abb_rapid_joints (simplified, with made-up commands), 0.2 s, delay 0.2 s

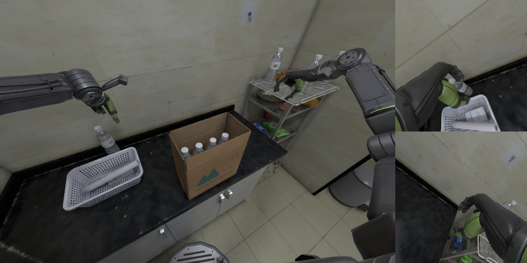R joints 85 58 -55 51 98 -69 -37, 624 -474 1154, 23 11 -97, 88 41 26, 47, tips 15 16 124, 23 78 126, 7 78 125, -10 40 66, -21 39 59. L joints 121 44 -123 93 70 -65 86, 605 283 1106, 11 -4 -99, -86 -50 -8, 47, tips 15 -15 124, 24 -78 125, 6 -78 125, -10 -40 66, -22 -39 59. Torso joints 465. Base. Head -7 43. Camera 107 -11 1439, 73 -9 -68, -12 -99 0
T_ROB_R: MoveAbsJ [84.9,57.5,-55.2,50.9,98.0,-68.9,-36.6], v10, fine, tool0;
T_ROB_R: g_MoveTo 46.5;
T_ROB_R: Set_thumb [14.9,16.3,124.2];
T_ROB_R: Set_index [23.5,77.9,125.7];
T_ROB_R: Set_middle [6.7,77.6,125.2];
T_ROB_R: Set_ring [-9.9,39.9,66.2];
T_ROB_R: Set_little [-21.0,38.9,59.5];
T_ROB_L: MoveAbsJ [121.4,43.7,-123.4,93.2,70.1,-65.2,86.0], v10, fine, tool0;
T_ROB_L: g_MoveTo 47.4;
T_ROB_L: Set_thumb [14.8,-15.5,124.3];
T_ROB_L: Set_index [23.7,-78.1,125.2];
T_ROB_L: Set_middle [6.5,-77.6,125.3];
T_ROB_L: Set_ring [-9.8,-40.3,66.2];
T_ROB_L: Set_little [-21.6,-39.3,59.3];
Set_torso [464.9];
Set_base [0.0,0.0,0.0];
Set_head [-7.1,42.7];

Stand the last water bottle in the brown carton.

T_ROB_R: Set_thumb [15.0,16.7,124.7];
T_ROB_R: Set_index [23.5,78.1,125.2];
T_ROB_R: Set_middle [6.3,77.7,125.4];
T_ROB_R: Set_ring [-9.9,40.2,65.9];
T_ROB_R: Set_little [-20.9,39.4,59.3];
T_ROB_L: MoveAbsJ [112.4,40.1,-121.7,73.9,69.2,-70.5,93.6], v400, fine, tool0;
T_ROB_L: Set_thumb [14.9,-15.6,124.3];
T_ROB_L: Set_index [23.8,-78.1,125.2];
T_ROB_L: Set_middle [6.5,-78.2,125.4];
T_ROB_L: Set_ring [-9.8,-40.4,66.3];
T_ROB_L: Set_little [-21.5,-39.4,59.4];
Set_base [-0.1,0.0,0.0];
